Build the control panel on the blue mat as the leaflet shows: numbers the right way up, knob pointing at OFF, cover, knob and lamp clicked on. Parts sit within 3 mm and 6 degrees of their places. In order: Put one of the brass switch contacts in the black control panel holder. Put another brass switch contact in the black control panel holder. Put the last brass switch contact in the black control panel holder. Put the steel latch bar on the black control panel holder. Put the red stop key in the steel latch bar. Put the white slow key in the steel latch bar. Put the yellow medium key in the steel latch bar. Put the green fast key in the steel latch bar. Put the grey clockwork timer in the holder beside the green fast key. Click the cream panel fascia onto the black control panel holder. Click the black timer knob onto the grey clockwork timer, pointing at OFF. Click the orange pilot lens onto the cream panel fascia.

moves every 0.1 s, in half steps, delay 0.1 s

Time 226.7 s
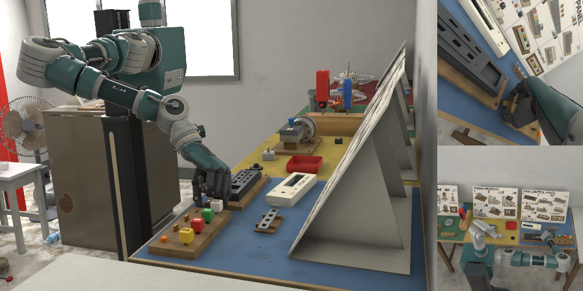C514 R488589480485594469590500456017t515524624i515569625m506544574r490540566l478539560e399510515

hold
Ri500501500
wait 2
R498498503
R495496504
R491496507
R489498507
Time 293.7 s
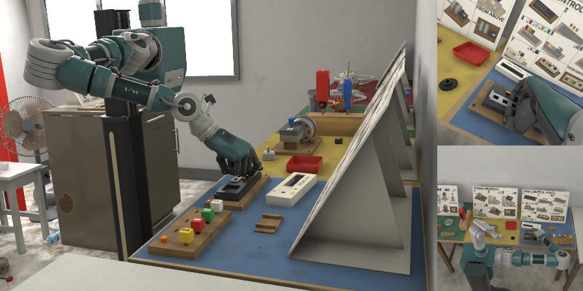C514 R507586518509597523593500462008t517530606i518562608m507544563r490542557l478541551e403511513

R500462504t500501500i500501500m500500502r500500502l501500501
R498460503m500499506r500498503l501498503
R499466502m500500506r500498506l500499502
R499478502m500500506r500500504l500498505
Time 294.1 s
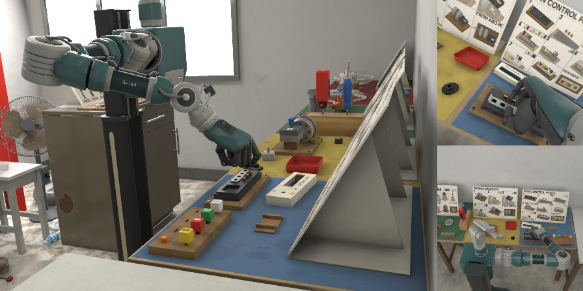C514 R507580518510597522593500462009t517531606i518563608m506544566r490542558l478541553e401509513

Rm500500505r500500503
Rr500500502l500500503
Rm500500503r500500502l501500502
Rr500500502l501500502
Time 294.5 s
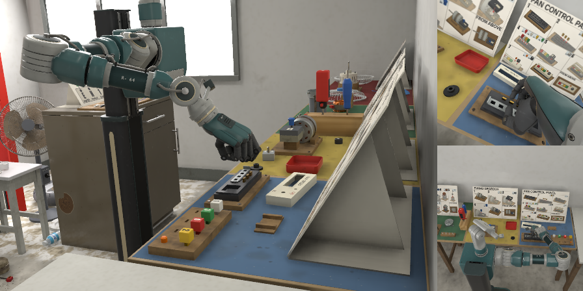C514 R507577518510597523593500462008t517531606i518564608m507544573r490540563l478539557e401508514

Rr500500502
hold
Rt500499502i499501502
R500498504t501492510i498510511
Rt501478517i497526517
Rt501465515i498536512
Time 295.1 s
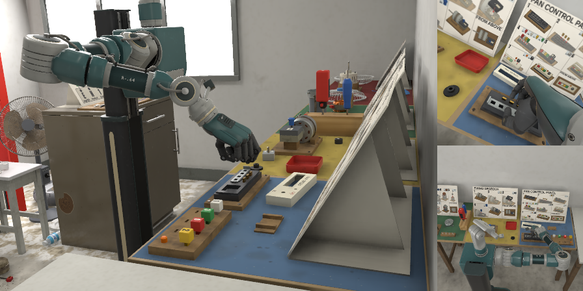C514 R507577518510597523593500462022t518523616i516575620m507544574r490540566l479539559e401508514

Rt500466507i500530504
Rt498478500
Rt497490498
Ri500501500
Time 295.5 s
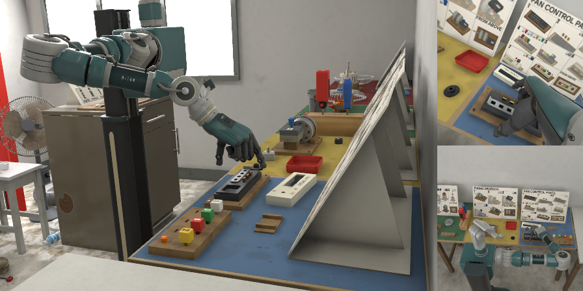C514 R507577518510597523593500462070t517490623i515605624m507544574r490540566l479539559e401508514

hold
R498494499t499510502i499491502
R496484491497500501500t500516502i500488502
R489474472496500502500t500517501i500488500
R481470447493500503500t500512500i500495499e484490507
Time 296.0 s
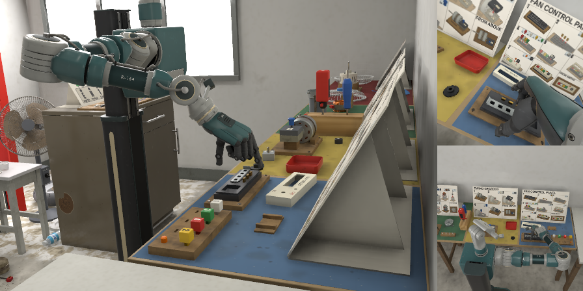C514 R507576517510597522593500462059t515496624i515595627m507544574r490540566l479539559e400508514

R474472424491500504500t500510500
R469478407491498504500t500512500i500495499
R465484400491498504500t500513500i500490500
R465488395489500503500t500510500i500490500
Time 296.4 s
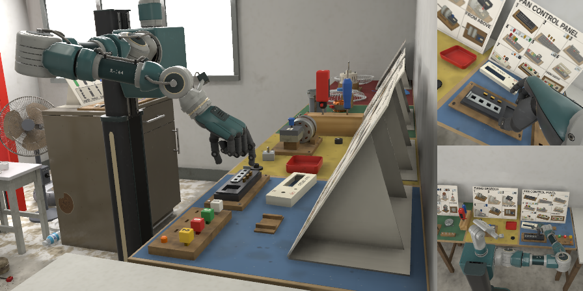C514 R502571503507598517593500463040t515512625i515589626m507544574r490540566l479539559e397505515

R465492395488500504500t500508500i500489500
R465496395490500505500t500501500i500488500
R465500395491500504500t500502500i500494500
R463502394489500503500t500502500i500494500
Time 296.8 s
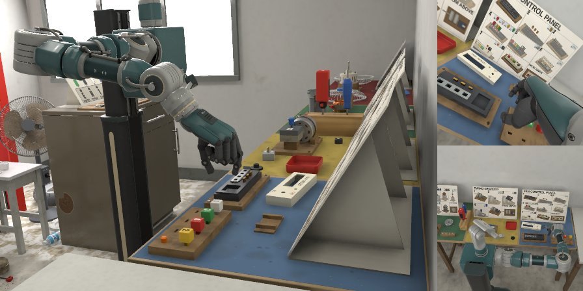C514 R495569481504599511593500463023t515522625i515575626m507544574r490540566l479539559e397505516

R465506395488500504500t501509498i501491498m500500499
R467510399488500504500t500501500i500498500m499500500
R471516408491500504500t499500500
R474520426492500502500t499497501m500500501
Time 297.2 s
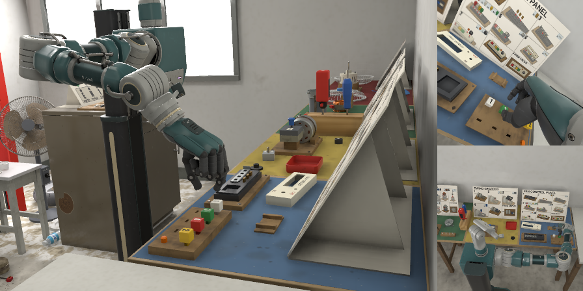C514 R487571459501600504593500463013t516527624i516566625m506544574r490540566l479539559e400508514

R481522449493500503500
R488522474
R495518492497500501500
R497510501
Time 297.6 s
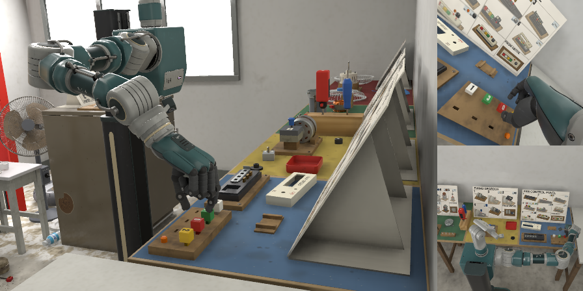C514 R483575447499600501593501463018t515524625i515570626m506544575r490540566l479539559e405512512

R499504502
R501500503
R501500503
hold
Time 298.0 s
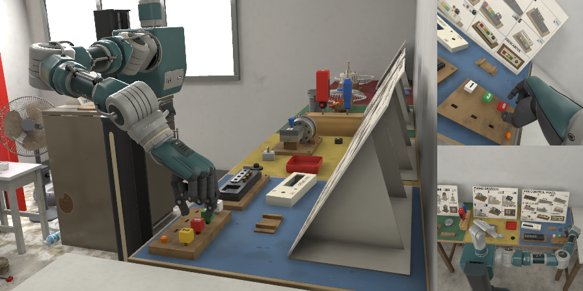C514 R483577447500600500593500463018t515524625i515570626m506544575r490540566l479539559e405512512

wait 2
R500500504
R500504504
R500508504
R500510504501502498500
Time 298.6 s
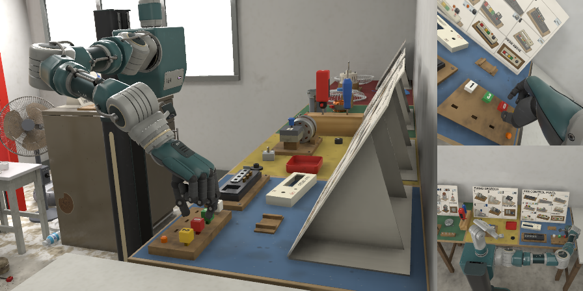C514 R483578447500600500593500463018t515524625i515570626m506544575r490540566l479539559e405512512

R500510504
R500508504
R501506503
R499506502
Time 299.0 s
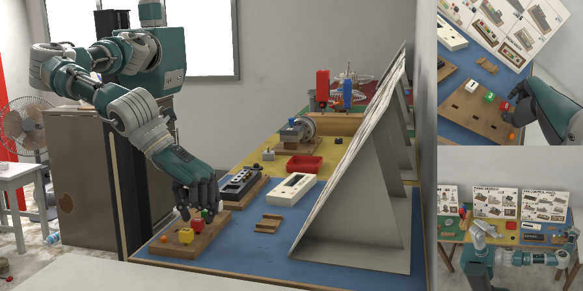C514 R483580447500600501593500462018t515524625i515570626m506544575r490540566l479539559e405513512

R498506503
R498506503
R500504504
hold
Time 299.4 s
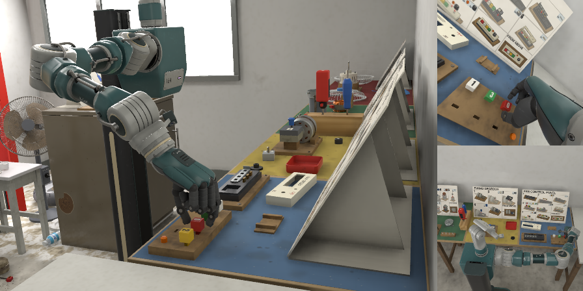C514 R483582447500600500593500462018t515524625i515570626m506544575r490540566l479539559e406513512

hold
R499498502
hold
Rt500504500i499497500
R500498504t500507500i500494500
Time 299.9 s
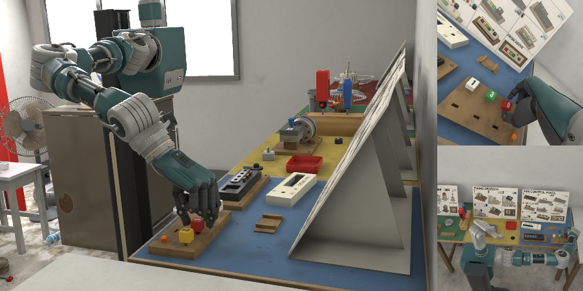C514 R483582447500600500593500462018t515524625i515570626m506544575r490540566l479539559e406513512

Ri500493500
Rt500506500i500493500
Rt500505500i500493500
Rt500502499i500496499
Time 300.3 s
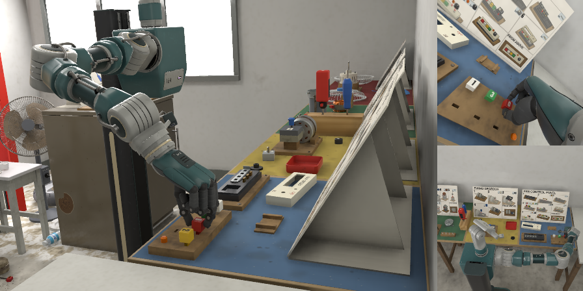C514 R483582447500600500593500462009t515530625i515563626m506544575r490540566l479539559e406513512

Rt501506498i501493498m500500498r500500499l500500499
Rt501511496i502489496m500500497r500500497l500500497
Rt501513496i502489496l501500497
Rt501514496i502488496m500500497r500500497
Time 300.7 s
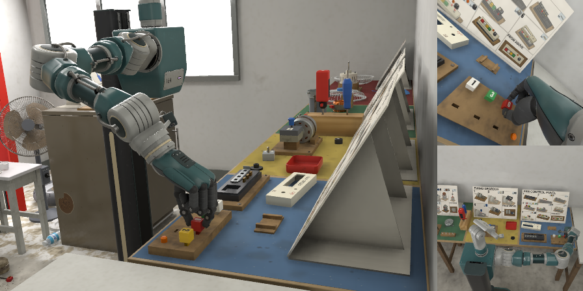C514 R483582447500600500593500462007t515531624i515561626m506544573r490540564l479539558e406513512

Rm500500497r500500497l501501498
Rm500500497l500500498
Rt502513496m500500497r500500497l500500498
Rm500500497l500500498
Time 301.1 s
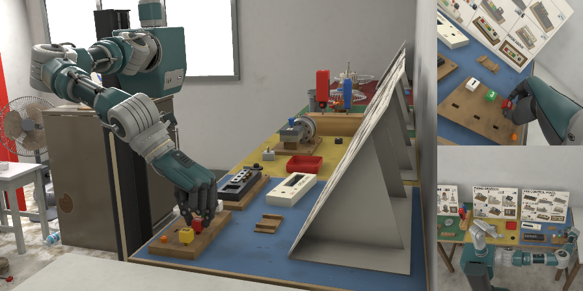C514 R483582447500600500593500462007t515531624i516561626m507544570r490540561l479540555e406513512

R499490502m500500497r500501497l500501498
R499476502
R500458507t501512497m500500497l500501498
R505446519m500500497r499501498
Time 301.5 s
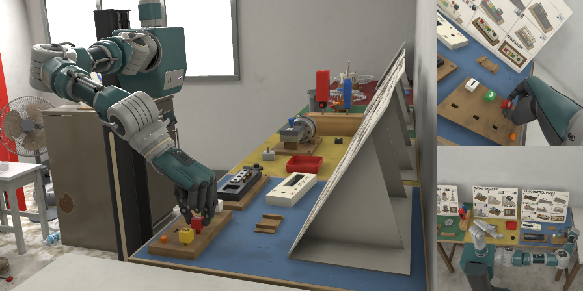C514 R483580447500600500593500462007t515532624i516561626m507544566r490541558l479540553e405513512

R511442539
R519446565
R527452586
R533462601502500501500
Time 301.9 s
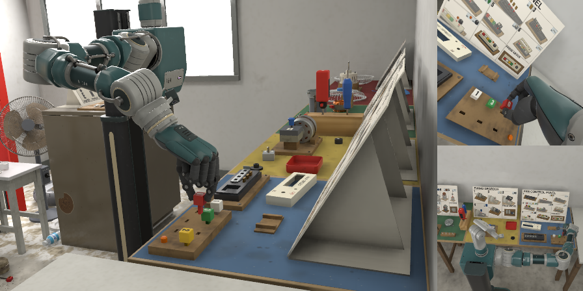C514 R486570454500600500593500462007t515531624i516561626m507544563r490542556l478541551e401508514

R534472607e481488508
R534480607503500499500
R536484608
R535490609
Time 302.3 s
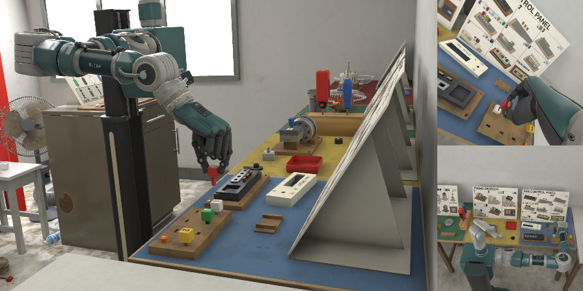C514 R493564474500600501593500462007t515531624i516561626m507544563r490542556l478541551e396505516

R535494609502500501500
R535498609
R535502609504500500500
R535504609
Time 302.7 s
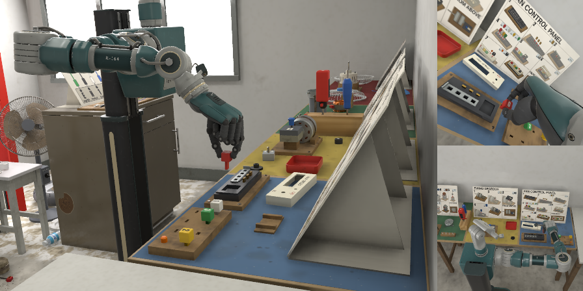C514 R500563495500600501593501462007t515531624i516561626m507544563r490542556l478541551e397505516

R534512607
R534518602
R530524590
R522528572
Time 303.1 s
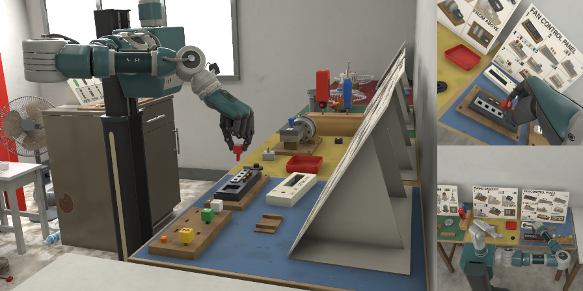C514 R507565516500600503592501462007t515531624i516561626m507544563r490542556l478541551e403510513

R513528548
R508526526
R503520511
R500514504
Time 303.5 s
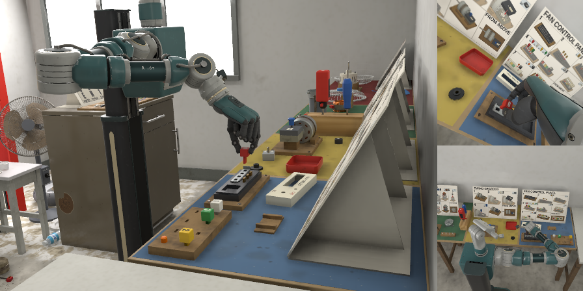C514 R511572526500600503592501462007t515531624i516561626m507544563r490542556l478541551e409516511

hold
R499502502
hold
hold
hold
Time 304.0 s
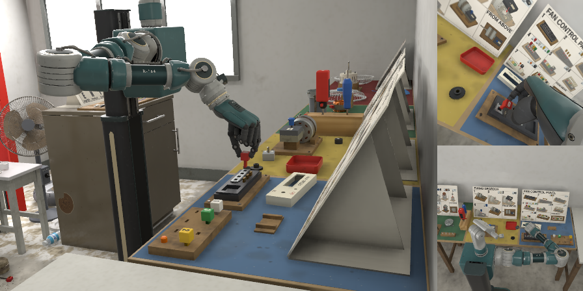C514 R511573526500600503592501462007t515531624i516561626m507544563r490542556l478541551e409516511

hold
R498500503
R497502505498500496500
R494504506496500495500
R494506506494500494500
R495506504494498494500
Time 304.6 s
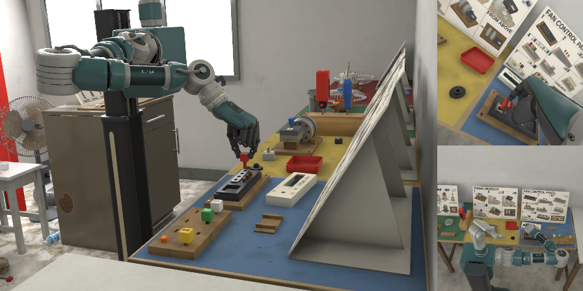C514 R511574526502600501592499462007t515531624i516561626m507544563r490542556l478541551e409515511

R498508503
R498510503498500499500
R499512502
R499512502
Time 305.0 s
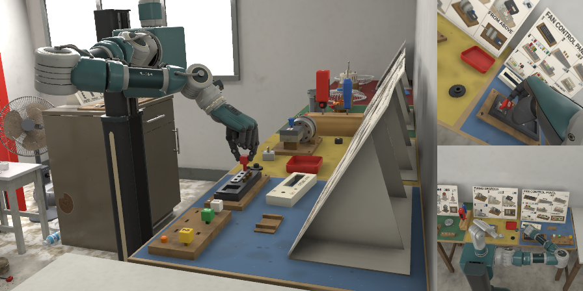C514 R511576527504600499593496463007t515531624i516561626m507544563r490542556l478541551e408515511

R499512502
R500512504
R498510503
R499508502
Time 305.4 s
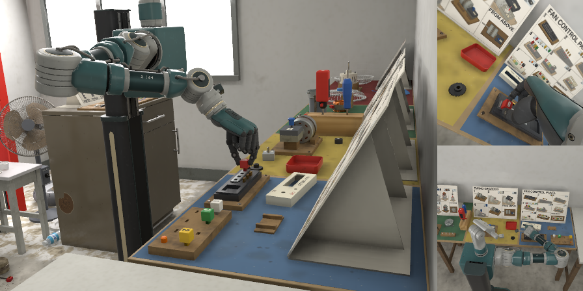C514 R511579526504600499593496463007t515531624i515561626m507544563r490542556l478541551e408516511

R499504502
hold
hold
Rt501507498i501493498r500501500l500501500
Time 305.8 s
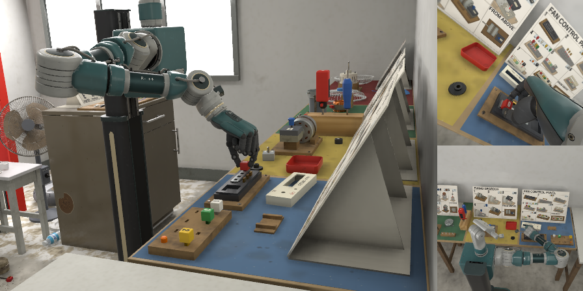C514 R511579526504600499593496463007t515531624i515561626m507544563r490542556l478541551e408516511

Rt500501500i500499500r500500499l500501500
Rt500499500i500501500r500499500l500499500
Rt500498500i500501500r500499500l500499500
Rt500498500i500502500
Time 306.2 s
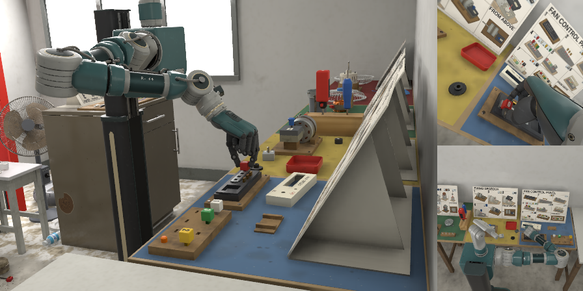C514 R511579526504600499593496463009t515530625i515563626m507544563r490541556l478541551e408516511

Rt500498500i500502500r500501500
Rt500495500i500506500m500499503r500500503l501499502
Rm500499507r500499504l501499505
Rr500499507l501499504
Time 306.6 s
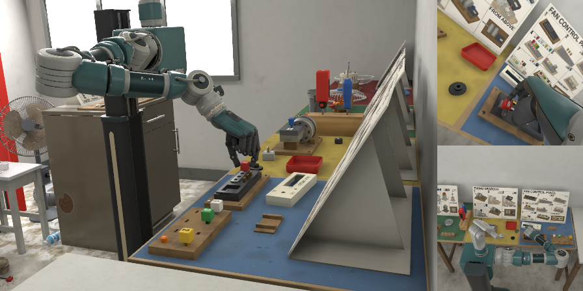C514 R511579526504600499593496463014t515526625i515567626m507543565r490541558l478540552e408516511

Rm500500506
Rm500500502r500499503l500500502
Rm500500502r500500502
R498492503m499500502r500500502
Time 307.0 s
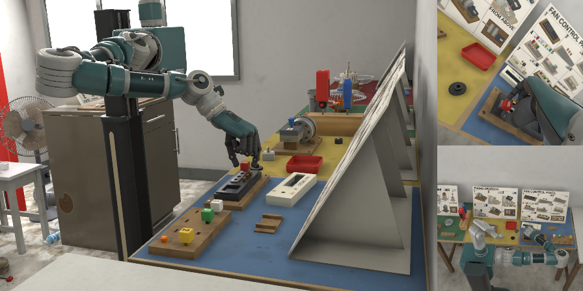C514 R511579526504600499593496463018t515524625i515570626m507543571r490540564l478539557e408516511

R499478502l501500502
R497466493m500501502r500500502
R492462479r500500501
R484466453501500503500l500500501
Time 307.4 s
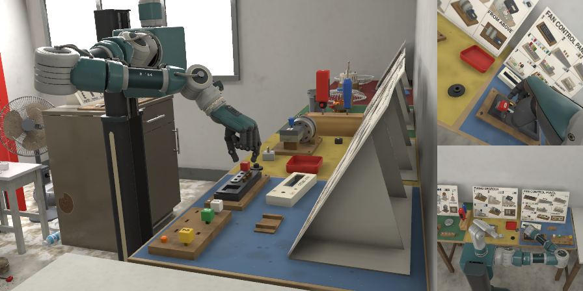C514 R510575525504600499593496463018t515524625i515570626m506543573r490540566l479539558e408515511

R475472425l500500501
R470478403
R465486391499500502500
R465494388501500503500
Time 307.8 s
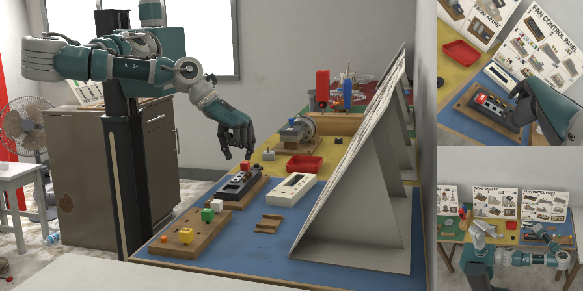C514 R505570509503600500593497463018t515524625i515570626m507544574r490540566l479539559e401508514

R464500385e480488509
R464504385499502502500
R465508388499500502500
R467516399
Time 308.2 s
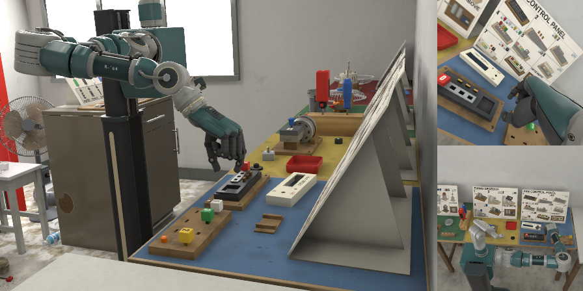C514 R498570486501600500593499462018t515524625i515570626m507544574r490540566l479539559e397505516

R473522416499500502500
R481526442
R488524469
R493520489
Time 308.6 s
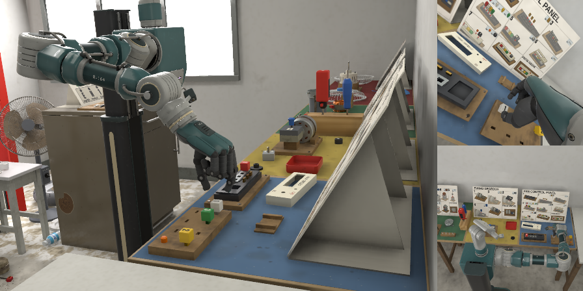C514 R493575470500600501593500462018t515524625i515570626m507544574r490540566l479539559e399506515

R498514499
R501508503
hold
hold
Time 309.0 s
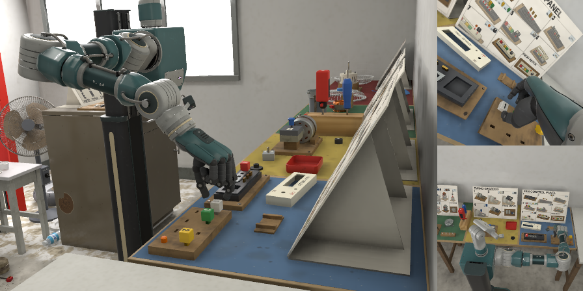C514 R492577469500600500593500462018t515524625i515570626m507544574r490540566l479539559e399507514

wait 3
R499500502
R499504502
R501506503
R501508503
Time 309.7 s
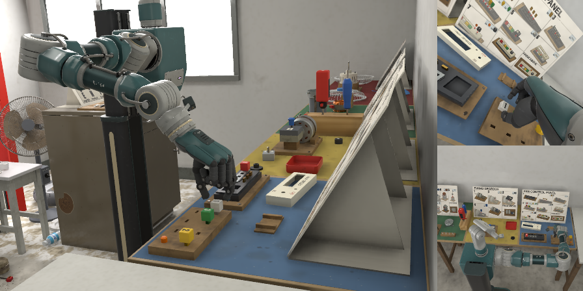C514 R492578469500600500593500462018t515524625i515570626m507544574r490540566l479539559e400507514

R501508503
R499508502
R499506502
R499506502
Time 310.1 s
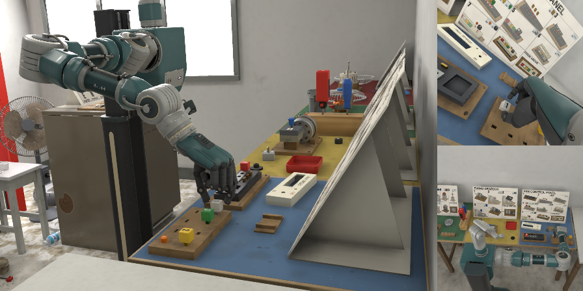C514 R492580469500600500593500462018t515524625i515570626m507544574r490540566l479539559e400508514

R501506503
R500506504
R498504503
R498502503
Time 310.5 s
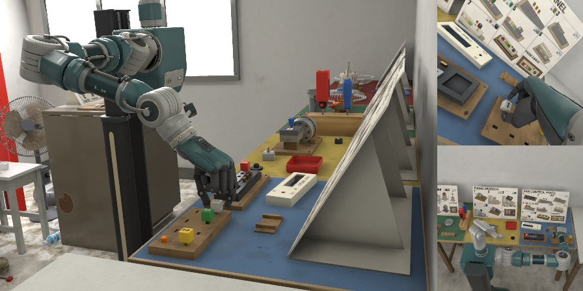C514 R492582469500600500593500462018t515524625i515570626m507544574r490540566l479539559e401508514

hold
hold
Rt500503500i499496500
Rt500506500i500493500
Rt500506500i500493500
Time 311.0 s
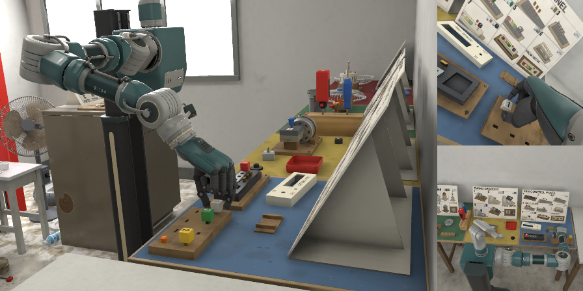C514 R492582469500600500593500462016t515525625i515568626m507544574r490540566l479539559e400508514

Rt500506500i501492500
Rt500505500i501493500
Rt500502499i500496499
Rt501506498i501493497m500500499r500500499l500500499
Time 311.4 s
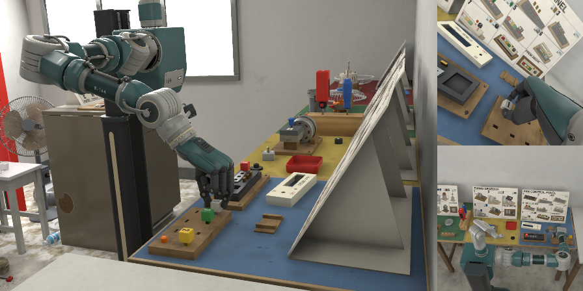C514 R492582469500600500593500462008t515530625i516562627m507544574r490540566l479539559e400508514

Rt501511497i502489496m500500497r500500497l500500497
Rt501513496i502488496l501500497
Rm500500497r500500497
Rt501513496m500500497r500500497l501501498
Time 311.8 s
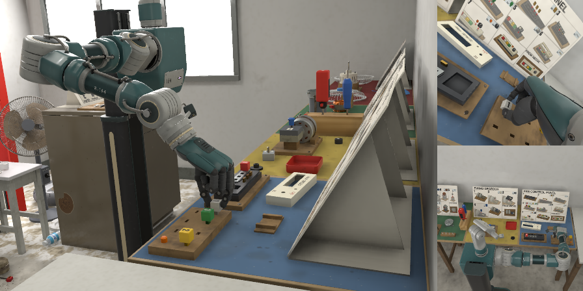C514 R492582469500600500593500462007t515531624i516561626m507544571r490540563l479539557e401508514

Rm500500497l501501498
Rt501512497m500500497r500500497l500500498
Ri502488496m500500497r500500497l500500498
R501490503
R499476502m500500497r500501497l500501498
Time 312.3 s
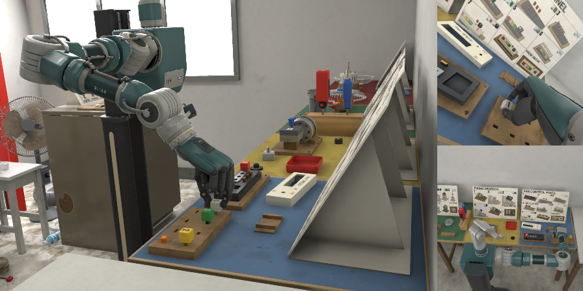C514 R492582469500600500593500462007t515531624i516561626m507544567r490540560l479540554e400508514

R500460507
R504448521m500500497l500501498
R512444542
R521450571502500501500m500501498r500501499l500501499
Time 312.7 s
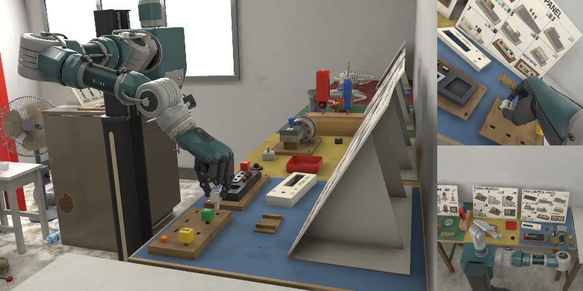C514 R493575470500600500593500462007t515531624i516560626m507544564r490541557l478541552e399507514

R526460593
R531472607
R534480611r499502499
R533490613
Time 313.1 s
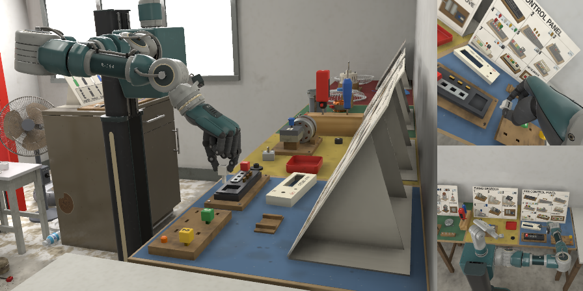C514 R498567486500600500593500462008t515531624i516560626m507545563r490542556l478542551e397504516

R534498611
R532506610
R529514599
R522522581
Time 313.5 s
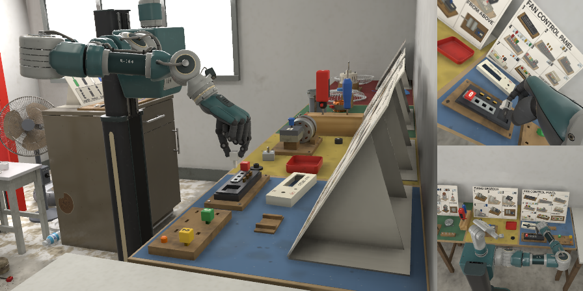C514 R505567508500600500593500462008t515531624i516560626m507545563r490543556l478542551e401508514

R515524556
R507524532
R501520514
R500514504
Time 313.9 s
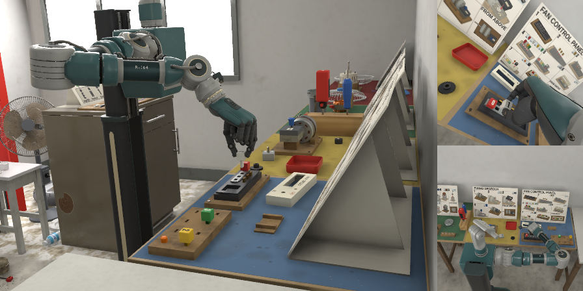C514 R509571520500600501593501462008t515531624i516560626m507545563r490543556l478542551e406513512

hold
R501502503
hold
hold
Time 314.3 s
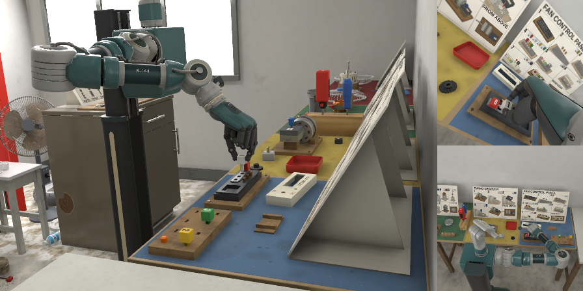C514 R509574520500600501593501462008t515531624i516560626m507545563r490543556l478542551e406513512

R499498502
hold
hold
Rt502513496
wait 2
R498502503499502502500
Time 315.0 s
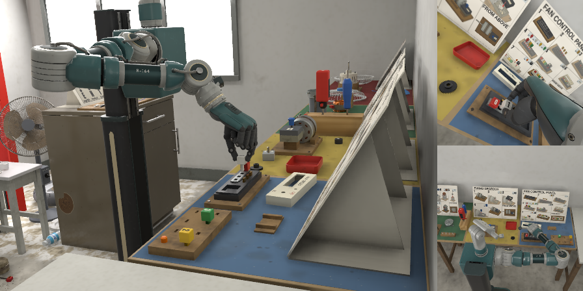C514 R509574520500600501593501462008t515531624i516561626m507545563r490543556l478542551e406513512

R498504503499504502500
R498508503
R498510503498502499500
R498512503
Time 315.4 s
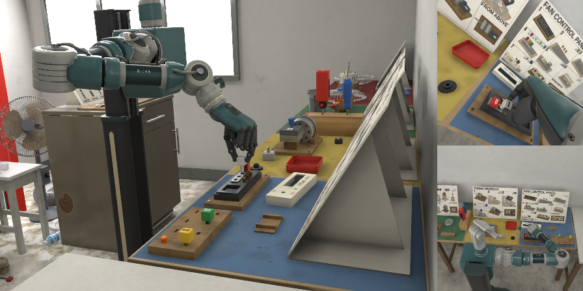C514 R509575520499600500592501461008t515531624i516561626m507545563r490543556l478542551e406514512

R500510504
R501510503
R501512503
R499512502
